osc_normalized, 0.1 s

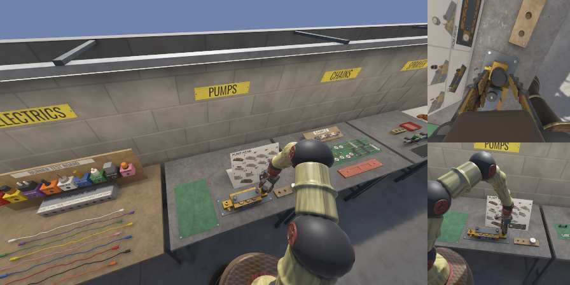R 604 -143 109, 0 0 -100, -74 -67 0, 48. Base. Camera 63 195 1058, 72 5 -69, 7 -100 0

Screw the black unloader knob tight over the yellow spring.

[0.001, -0.001, -0.004, 0.000, 0.001, 0.341, 0.26, 0.000, 0.000, 0.000]
